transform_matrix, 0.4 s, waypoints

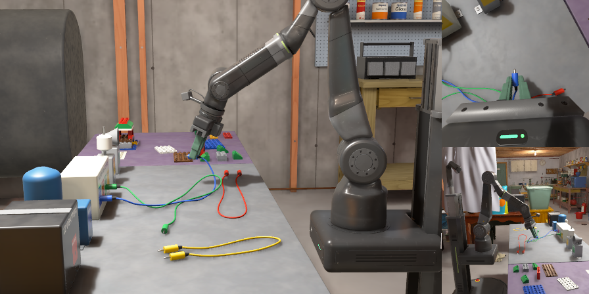R 501 -138 852, 36 -12 -92, -32 -95 0, 13. Base. Camera 421 1417 1189, 0 -98 -20, -100 0 -1
matrix: 0.876 -0.320 0.359 0.501 -0.295 -0.947 -0.124 -0.138 0.380 0.002 -0.925 0.852; gripper: 0.013
base: 0.000 0.000 0.000

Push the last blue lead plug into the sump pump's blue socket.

matrix: 0.908 -0.206 0.364 0.546 -0.192 -0.978 -0.076 0.001 0.372 0.000 -0.928 0.848; gripper: 0.000
